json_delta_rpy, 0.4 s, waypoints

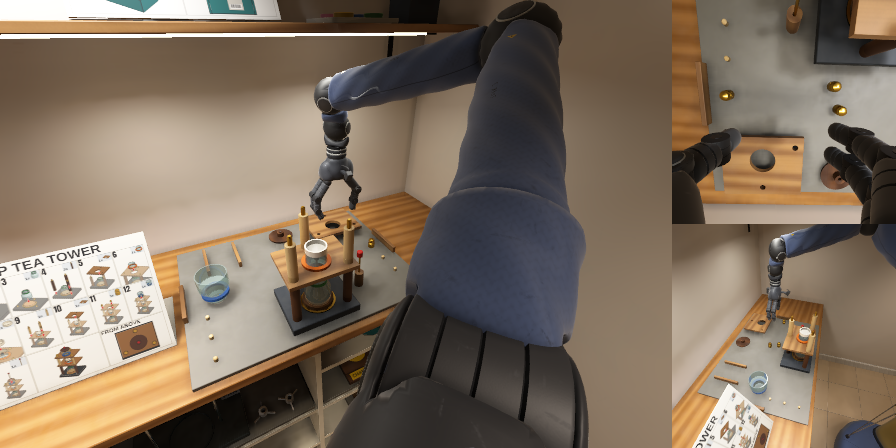R 508 -864 989, 0 1 -100, 60 80 1, 98, tips 0 -61 177, 15 60 178, -15 59 178. Base. Head -62 32. Camera 96 -90 1483, 40 -75 -54, -88 -47 0

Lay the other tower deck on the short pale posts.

{"arm": {"position": {"x": 104.3, "y": -53.2, "z": -108.7}, "rotation": {"roll": -0.5, "pitch": 0.0, "yaw": 2.0}, "thumb": {"thumb_x": 0.0, "thumb_y": 0.0, "thumb_z": -0.1}, "index": {"index_x": 0.0, "index_y": 0.4, "index_z": 0.0}, "middle": {"middle_x": 0.0, "middle_y": -0.4, "middle_z": -0.1}}, "base": {"forward": 0.1, "left": 0.1, "turn_left": 0.0}, "head": {"pan": 0.1, "tilt": 0.0}}
